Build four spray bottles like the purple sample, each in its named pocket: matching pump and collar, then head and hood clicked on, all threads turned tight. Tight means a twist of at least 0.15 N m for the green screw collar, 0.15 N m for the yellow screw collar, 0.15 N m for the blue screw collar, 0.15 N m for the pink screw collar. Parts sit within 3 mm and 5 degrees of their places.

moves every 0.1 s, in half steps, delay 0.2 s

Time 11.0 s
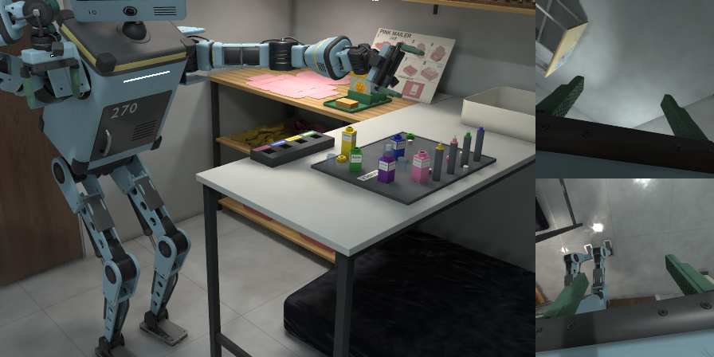C523 R369603606500600499434499425110e295570606 L593594631544501410544412520110e513600733

L506516513509502496500
L502508504
hold
hold
hold
hold
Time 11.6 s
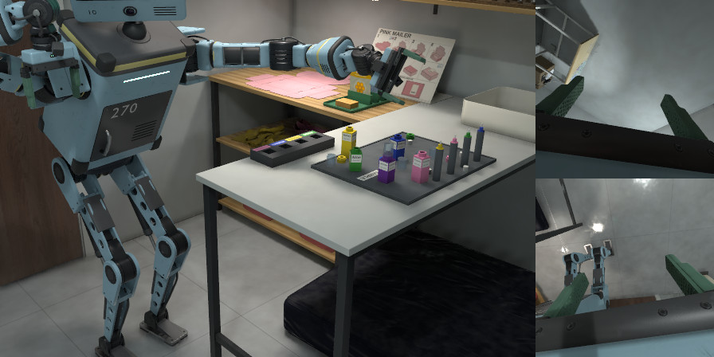C523 R369603606500600499434499425110e295570606 L595598635543508410540409510110e514600734

L500502500502500499500
L496504500505504497500
L487510502509508496500
L479516506515514490500e504506516
L471524510521520487500e505508518
L465534515526524485500e505504524
L459540521532528479500e505500529
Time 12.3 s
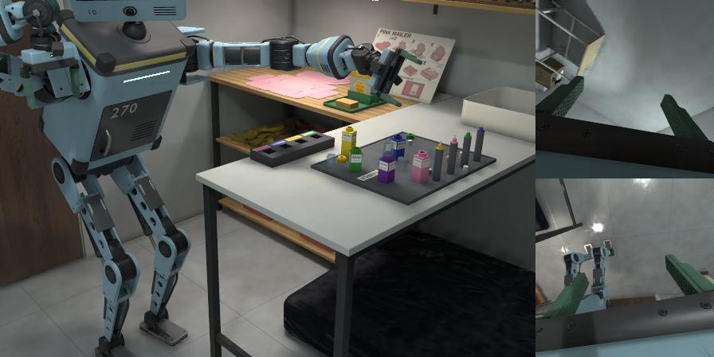C523 R369603605500600499434499425110e295570606 L593600635538513408536407502110e514600736

L455546531538532477500e505502531
L451554545542536477500e505504536
L453562557545536478500e505506538
L455566572548538476500e503506541
L459566588553540476500e501500542
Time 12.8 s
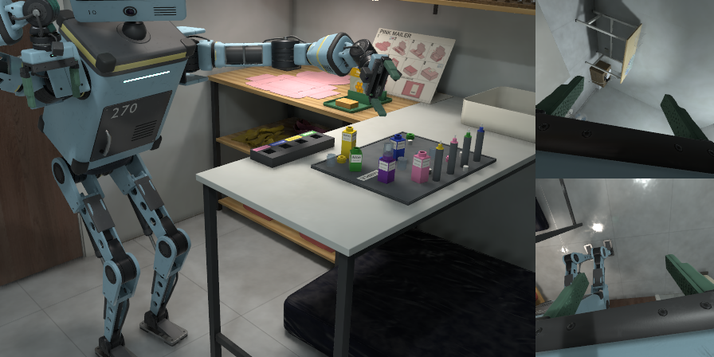C523 R369603605500600499434499425110e295570606 L581612643516538409513408464110e516601744

L464564603554538478500e502502544
L470558614555536479500e500504545
L476554622555534481500e499502543
L482544625555532486500e497500538
L487532625553528489500e494502537
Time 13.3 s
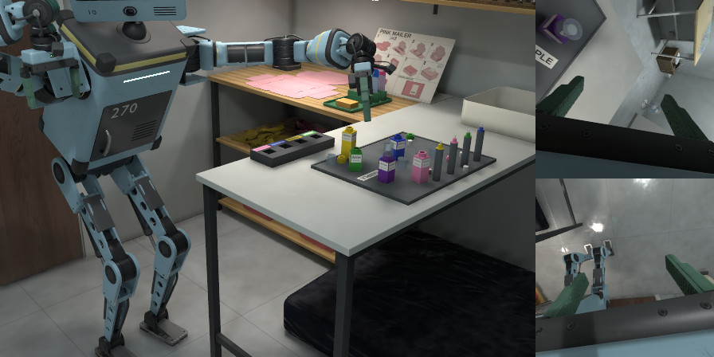C523 R369603606500600499434499425110e295570606 L571629669501575434476436427110e516602757

L490520622549522491500e494500537
L490514615546518493500e495498534
L492508605540516495500e495502530
L495500588534512496500e496502522
L494496572529508499500e496500518
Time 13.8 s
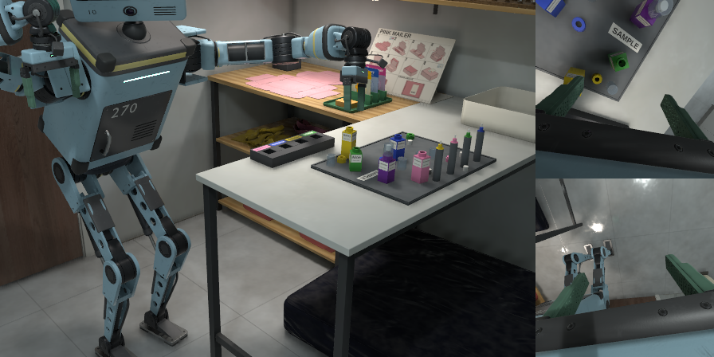C523 R369603606500600499434499425110e295570606 L568637702499597476452478415110e515602768

L494496555522504500500e497498513
L497498535513502500500e499500507
L499498516506502499500e498502505
hold
L500500500
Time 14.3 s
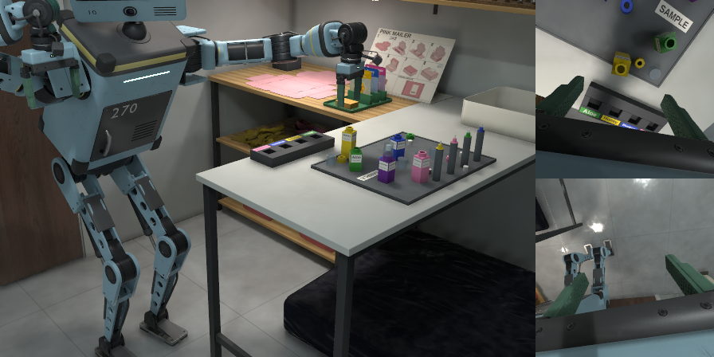C523 R369603606500600499434499425110e295570606 L566636720500600499446499416110e514603772

hold
hold
L504514498500500500460
L509534496501500502460
L509562496503500501460
L507580496502500499465
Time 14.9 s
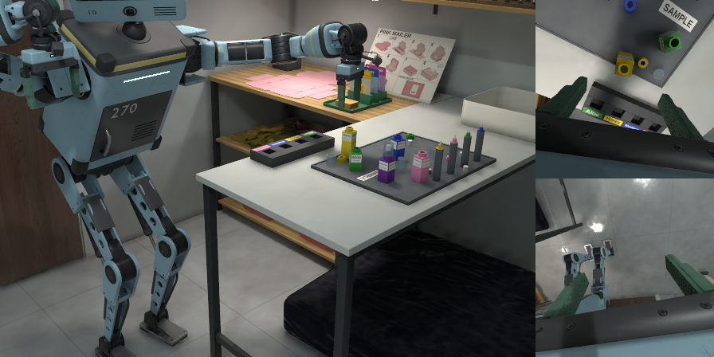C523 R369603606500600499434499425110e295570606 L567638721500600500445500416094e514603773

L504572500
L503548501500500500500
L500522500
hold
L500500500
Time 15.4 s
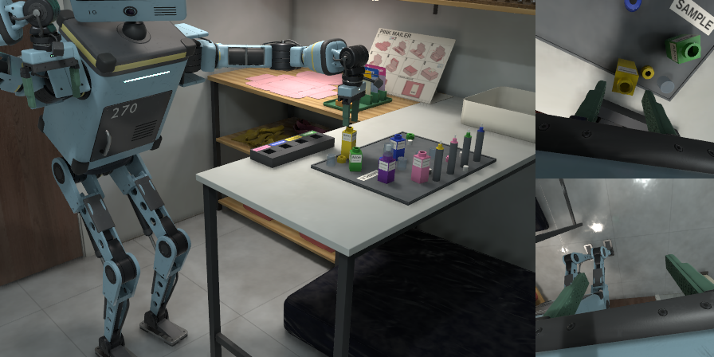C523 R369603606500600499434499425110e295570606 L568655720500600501445501416052e514609773

hold
L500504500
L500524500
L501546502502502499500
L501550502
L500540500
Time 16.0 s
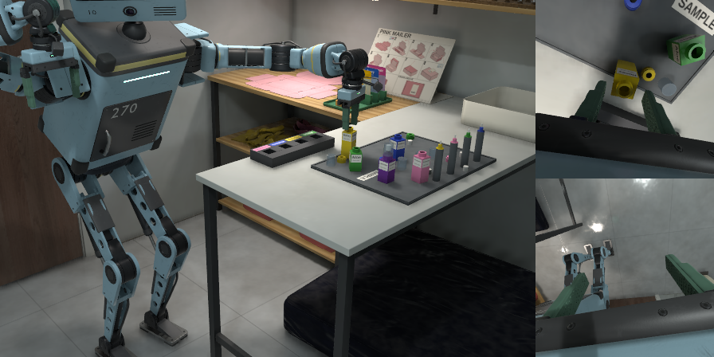C523 R369603605500600499434499425110e295570606 L568658720500600501445501417052e514610773

L500526500
L500514500
hold
L500502500
L500500500500500500479
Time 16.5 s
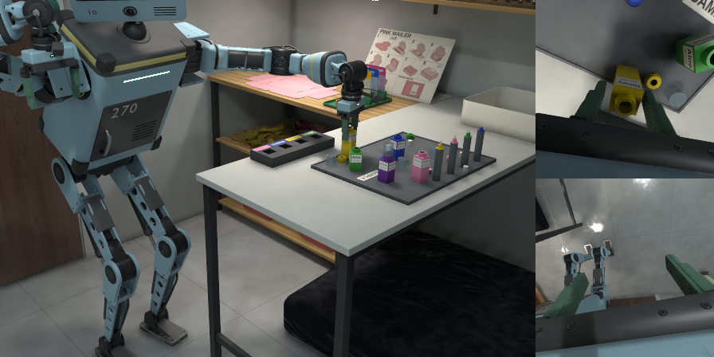C523 R369603606500600499434499425110e295570606 L568666720500600502444502417052e513614773

hold
hold
hold
hold
L500500500500500500496
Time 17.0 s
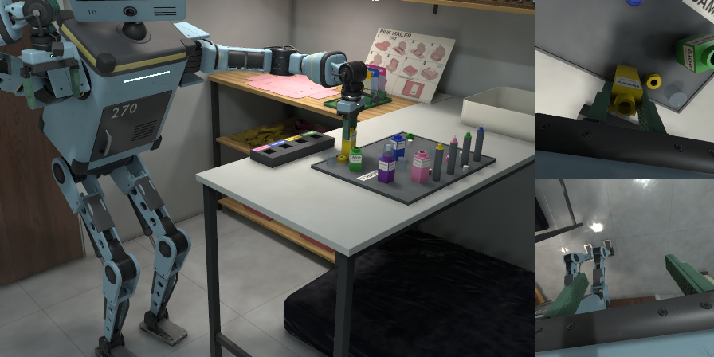C523 R369603606500600499434499425110e295570606 L568666720500600502444502417035e513614773

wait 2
L496480502
L489462505500502500500
L467454519500508500500
L441456530499512503500
L424464540498514501500
L413474546500516500500
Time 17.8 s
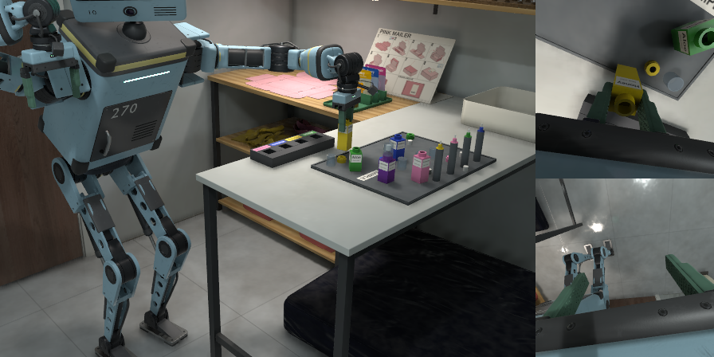C523 R369603605500600499434499425110e295570606 L563659723500600502441502419035e513612777

L409484546501516502500
L409490546499516503500
L416498542499516503500
L427504537501514502500
L450514525501508502500
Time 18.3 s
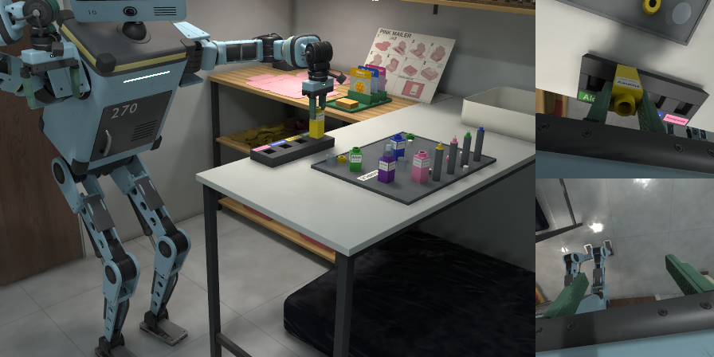C523 R369603605500600499434499425110e295570606 L539653735500600501430501429035e503608799

L473520513499504503500
L489514505
hold
hold
hold
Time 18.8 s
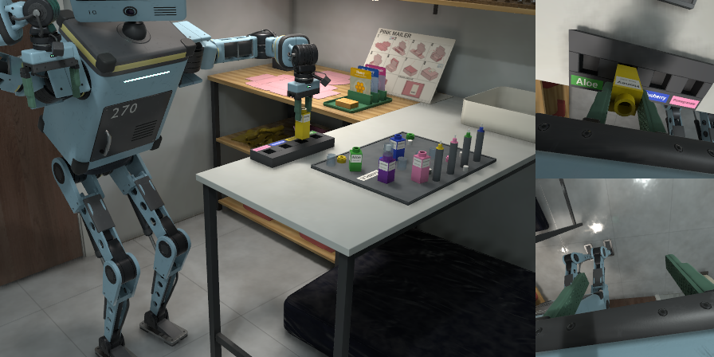C523 R369603606500600499434499425110e295570606 L530656740499600501426500433035e496606808

L500506500
L498512501499500498500
L498514501
L500510500
L500510500
L500510500
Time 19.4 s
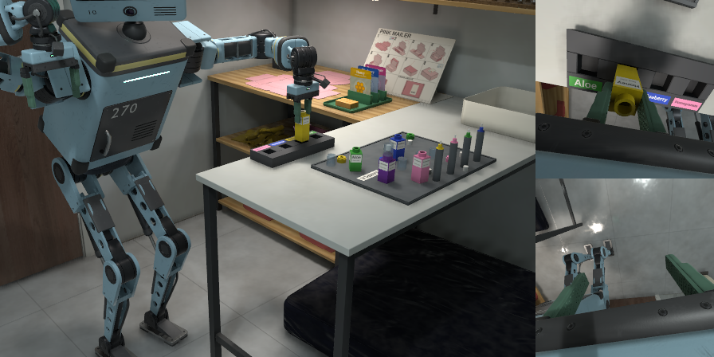C523 R369603606500600499434499425110e295570606 L529659740500600501426500433035e496606808

hold
hold
L500502500502500499500
hold
hold
L501516502
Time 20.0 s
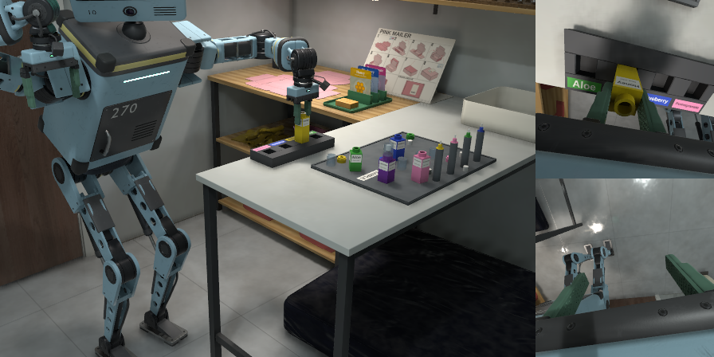C523 R369603605500600499434499425110e295570606 L529660740500600501426501433035e496606808

L501528502
L503530501
L503520501499500498514
L501510502
hold
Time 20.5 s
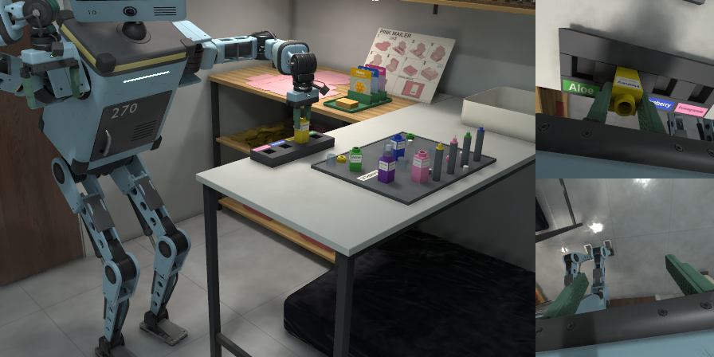C523 R369603605500600499434499425110e295570606 L529664740499600501426500433035e496607808

hold
L500496500
L500478500
L501458497
L509440487501506502500
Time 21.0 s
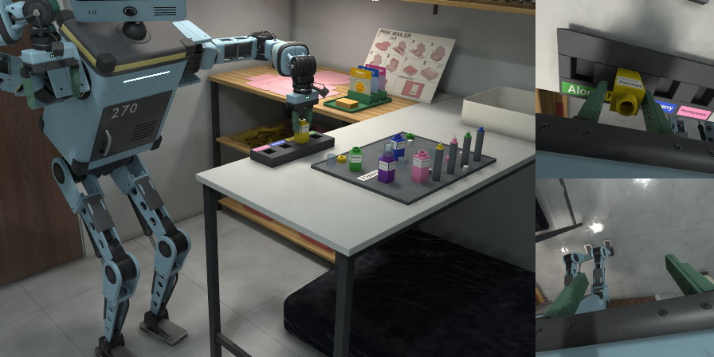C523 R369603605500600499434499425110e295570606 L529665740500600501426501433049e496607808

L521436471501514502500
L543458447500524500500e542504445
L562486427500532500500
L570502416502538499500
L569510414502538499503
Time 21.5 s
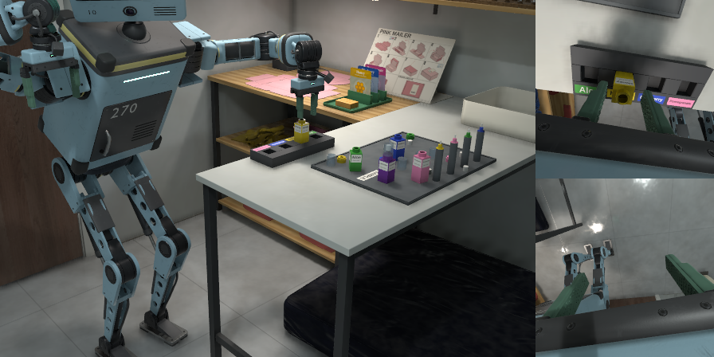C523 R369603606500600499434499425110e295570606 L534652734500600501419500441049e501607801

L568512417500538500500
L570512416500538500500
L570516416499538498500
L569518418499538498500
L563522426499534498500
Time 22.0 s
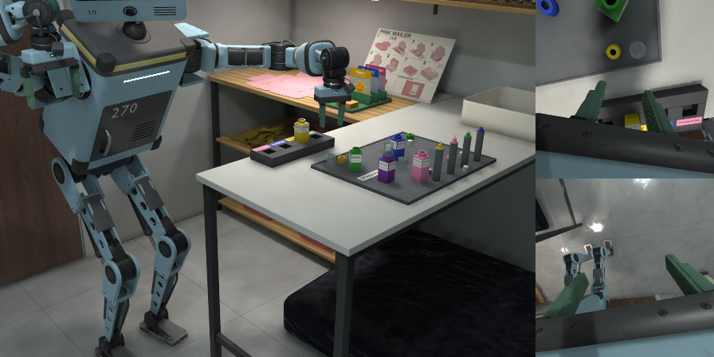C523 R369603606500600499434499425110e295570606 L554654711499600502404499473052e514611773

L553524435499528498500
L536528460501518497500
L519530479501510497500
L508522494
hold
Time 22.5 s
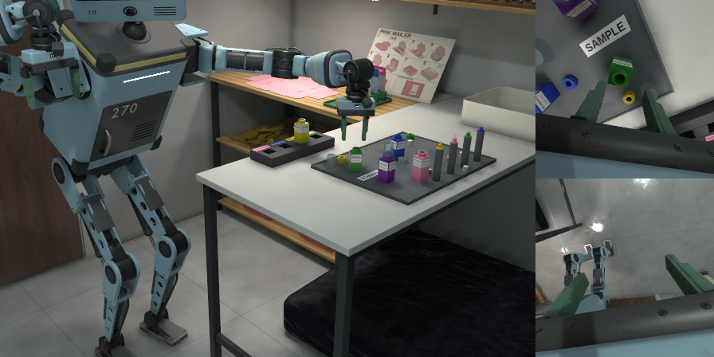C523 R369603605500600499434499425110e295570606 L568659692499600502400499501052e516611746

hold
hold
L504526498
L506548499
L504552500
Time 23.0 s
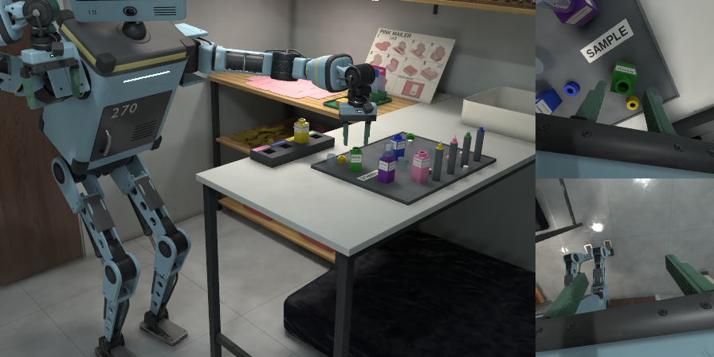C523 R369603606500600499434499425110e295570606 L570662692500600502400500502052e515612745

L502540499
L500526500
L500514500
L500506500
hold
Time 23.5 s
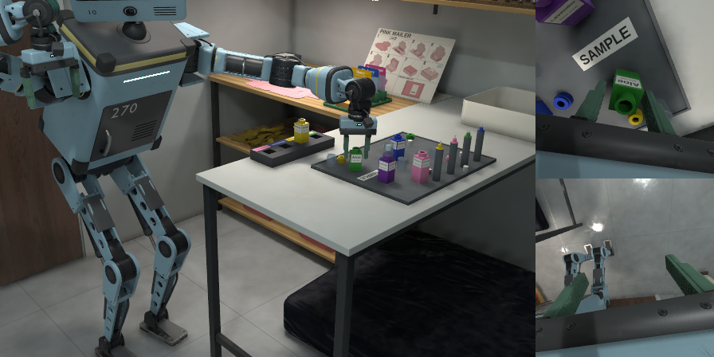C523 R369603606500600499434499425110e295570606 L570673691500600502400500502052e515616743

L500500500500500500479
hold
hold
hold
hold
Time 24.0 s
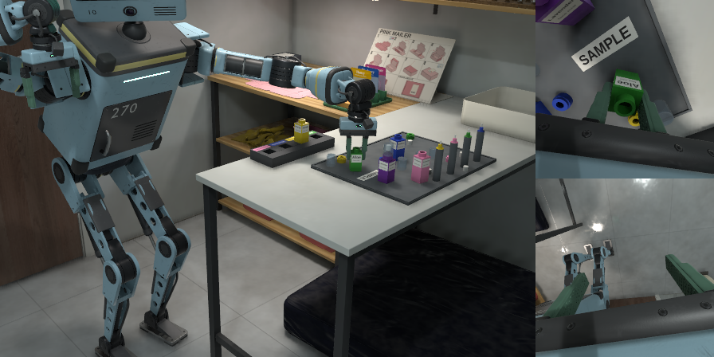C523 R369603606500600499434499425110e295570606 L570674691500600502400500502035e515617743

hold
L499478503
L496456509500504500500
L488444529500512500500
L478444554500520500500
L467456577498528501500
L461474591498534501500
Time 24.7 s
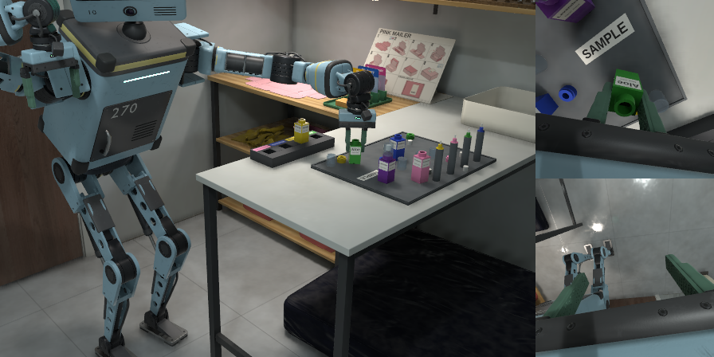C523 R369603605500600499434499425110e295570606 L569666694500600502400500507035e515614748

L458488599501538502500e482490616
L456496600501538502500e475488611
L456500600501538502500e466492607
L458500599501538502500e462488598
L457502602501538502500
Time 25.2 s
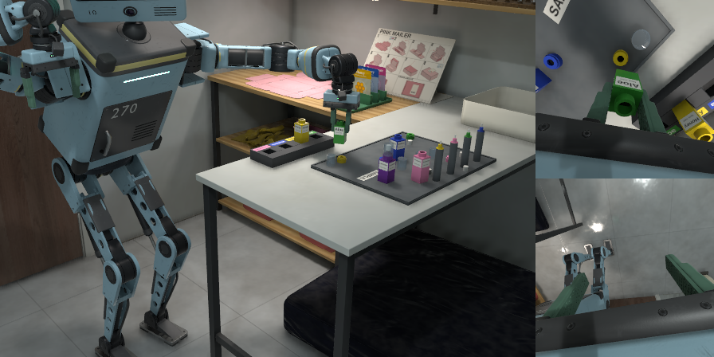C523 R369603606500600499434499425110e295570606 L558659718501600502407500537035e512611778

L456506600501538502500
L462508589500534500500
L467512577500530500500
L480520553501520502500
L489524528501510502500
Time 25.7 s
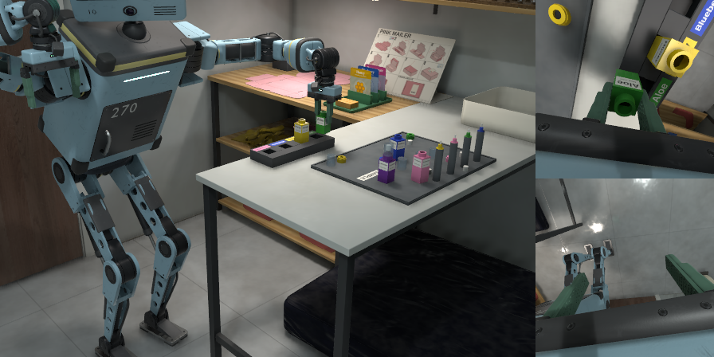C523 R369603606500600499434499425110e295570606 L547660745501600502426499567035e499607804

L495516512
hold
hold
hold
L499506498
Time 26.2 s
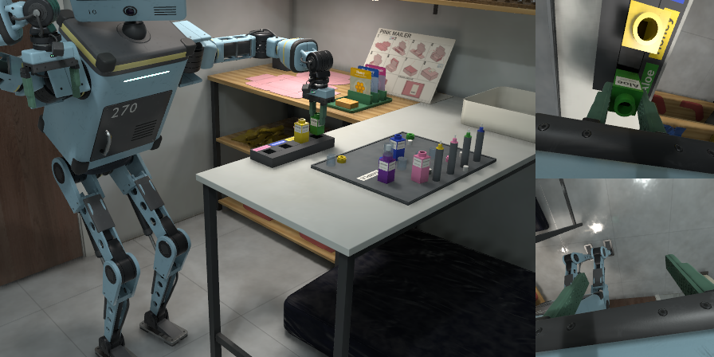C523 R369603606500600499434499425110e295570606 L543664753500600502433499574035e494605810

L496512497
L497514499
L498512501
L498510501
L500508500
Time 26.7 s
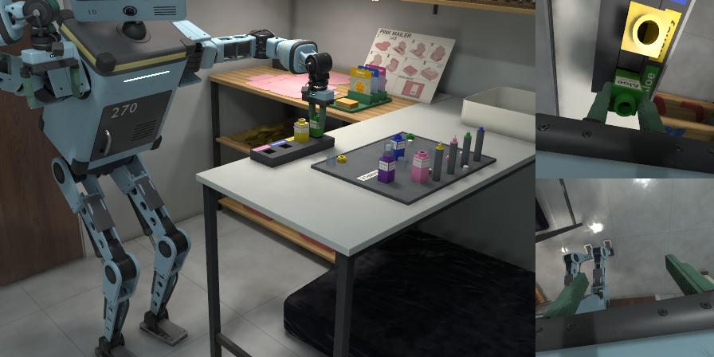C523 R369603606500600499434499425110e295570606 L543666752500600502433499574035e494605810

L500506500
hold
L500500500
hold
L500502500
L500514500
L500526500
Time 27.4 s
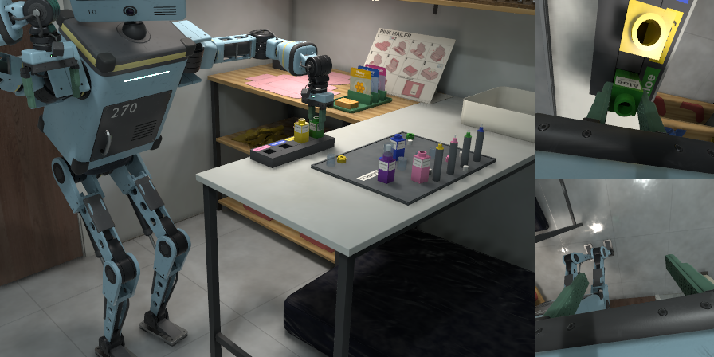C523 R369603606500600499434499425110e295570606 L543668752500600502433499574035e494606810

L500526500
L500518500498500501514
L500508500
L500502500500500500500
hold
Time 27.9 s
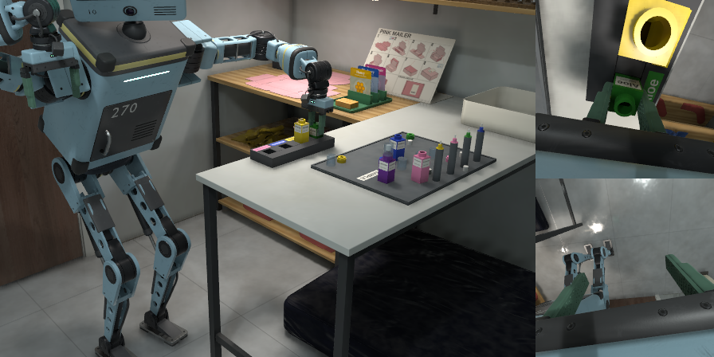C523 R369603606500600499434499425110e295570606 L543673752499600501433499574039e495606810

L500496500
L500476500
L500452500500500500504
L498422501
L496404504
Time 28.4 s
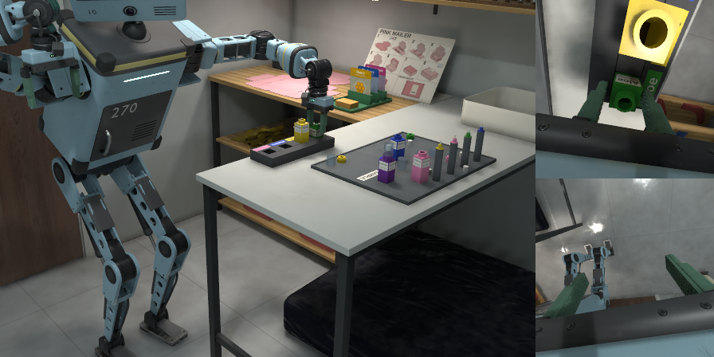C523 R369603606500600499434499425110e295570606 L543670752499600501433499574049e494606810

L488402511
L479412517
L479438517
L482466513
L489486510
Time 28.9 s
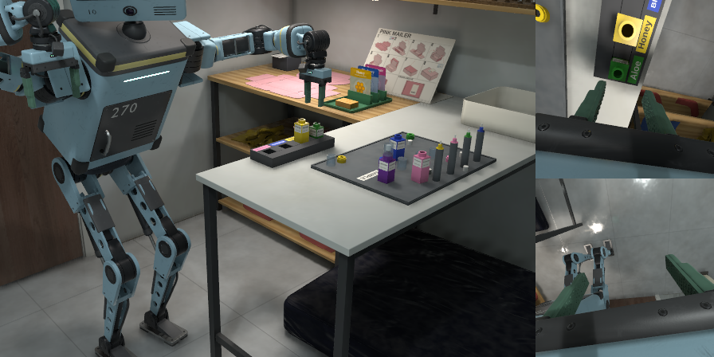C523 R369603606500600499434499425110e295570606 L540646755500600501433499574053e492603812

L496496502
hold
hold
hold
B499501499
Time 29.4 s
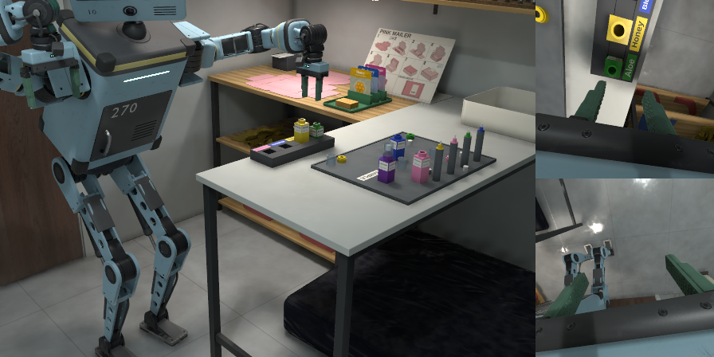C523 R369603605500600499434499425110e295570606 L538643756500600502433499574053e491602814

B498503497
B498506494
B497509492
B495511489
B494513487
B493515485
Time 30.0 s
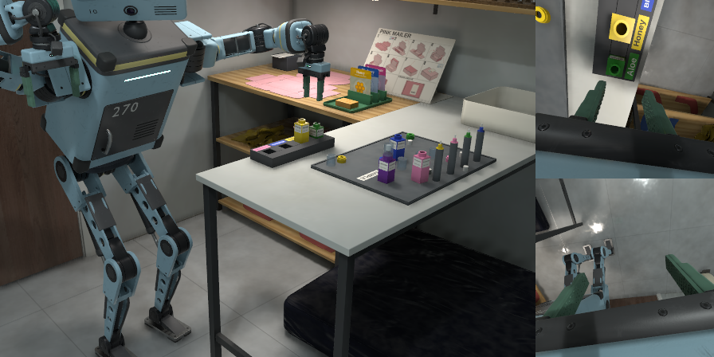C523 R368603609500600499433499426110e294570610 L540643756500600502434498575053e493602814

B492517483
B492520480
B491522478
B490524477
B489525475
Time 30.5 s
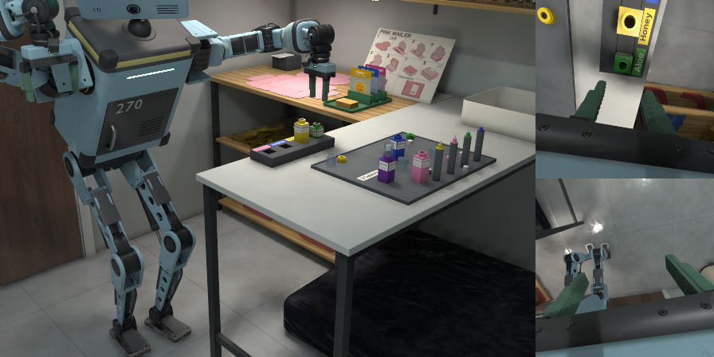C523 R364603619500600499428499431110e291570624 L545643755500600502439498579053e502602816

B488527473
B488529471
B487532469
B486533468
B486534467
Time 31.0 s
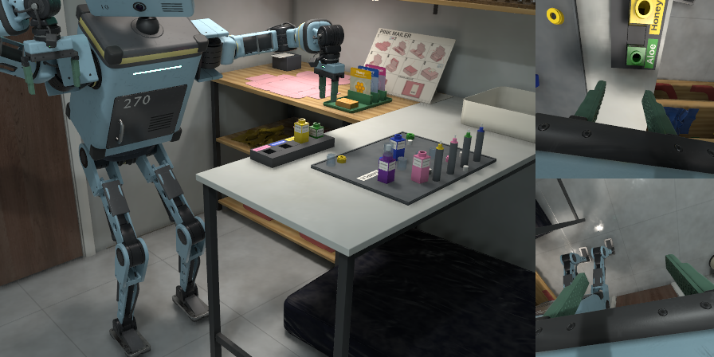C523 R359603636500600499421499438110e287570648 L553643753500600502448498585053e516602818

B486535465
B485536464
B484538463
B484538463
B484539461
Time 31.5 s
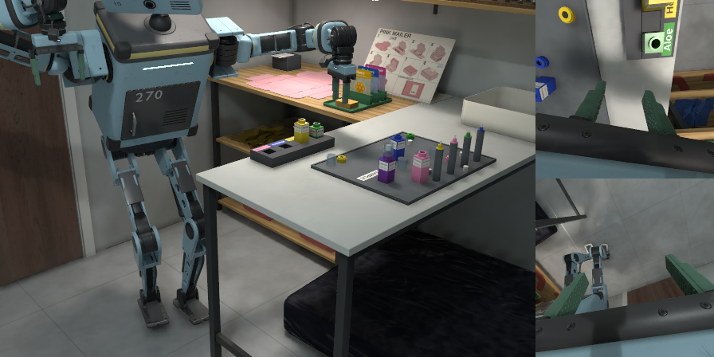C523 R356603659500600499414499449110e286570679 L564643749500600502459498591053e535602819

B484539461
B484540460
B484540460
B484541460
B483541461
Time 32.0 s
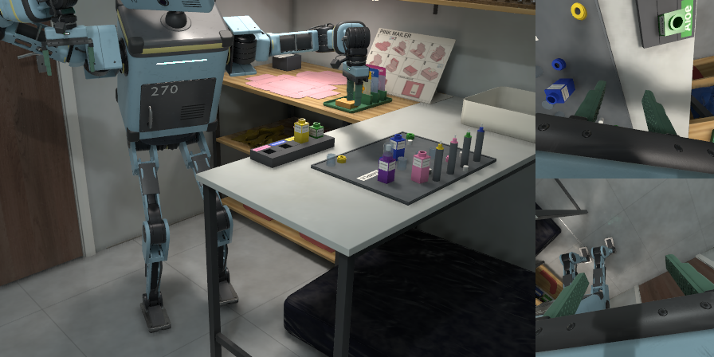C523 R356603685500600499407499463110e289570715 L575643743500600502473498596053e556602816

B483541460
B484540460
B484539461
B484539462
B484538463
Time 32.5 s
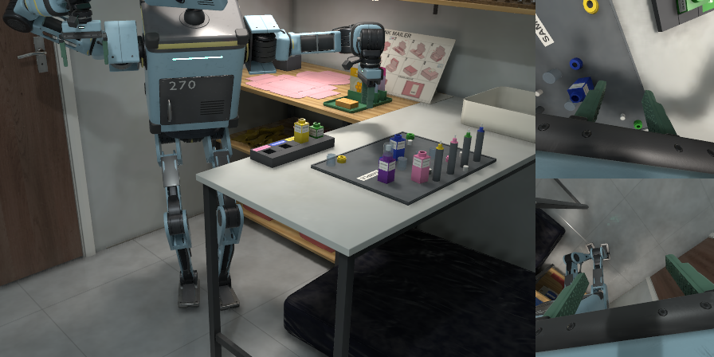C523 R360603711499600499403499477110e299570751 L585643735501600502488498599053e578602810

B484538463
B485536464
B486536465
B486534466
B486533468
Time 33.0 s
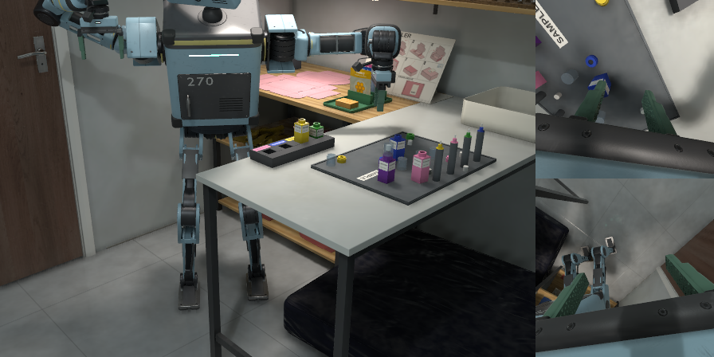C523 R367603735499600499400499491110e312570783 L593643727501600502502498600053e597602802

B487531469
B488529471
B488527473
B489526475
B490524476
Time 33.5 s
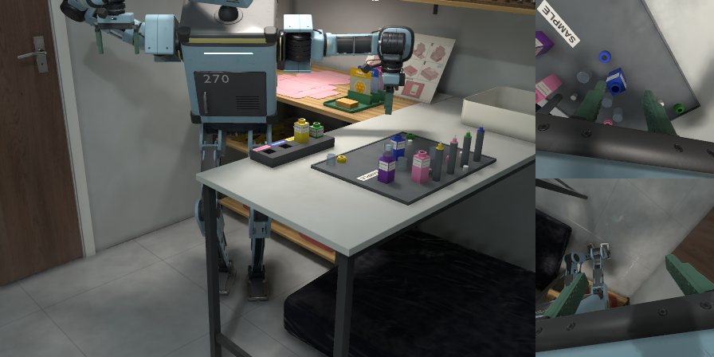C523 R376603753499600499400499503110e327570808 L599643718501600501514498599053e612602792

B491522478
B491520480
B492517483
B493515485
B495513487
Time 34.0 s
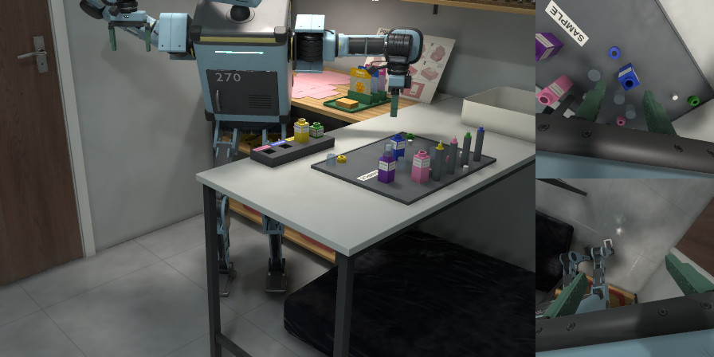C523 R383603766499600500401499511110e340570826 L603643712501600501523498597053e623602784

B496511489
B496508492
B497506494
B498504496
hold
